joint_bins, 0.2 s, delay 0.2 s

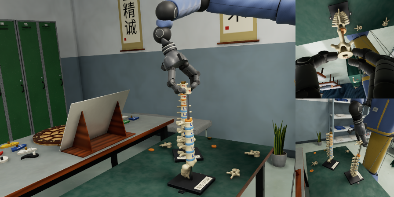R joints 105 10 -104 101 -68 37 -56, 584 158 415, -42 11 -90, -47 -87 12, 31, tips 0 -29 159, 15 28 161, -15 20 159. Torso joints 795. Base. Camera 304 1236 596, 39 -90 -18, -92 -38 -7

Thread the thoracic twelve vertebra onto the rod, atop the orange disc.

124 128 126 127 130 124 127 27 128 128 128 128 128 128 128 128 128 128 128 128 128
